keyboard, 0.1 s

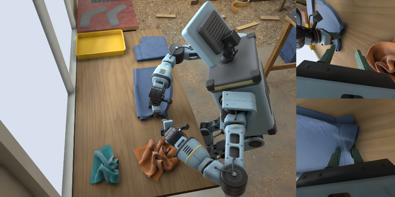R 42 1184 920, -1 99 10, 16 10 -98, 33. L 91 1078 740, -14 67 73, 13 75 -65, 60. Base. Camera 1198, 0 75 66, 100 0 0

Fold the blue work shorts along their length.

R> w2 i1 x3
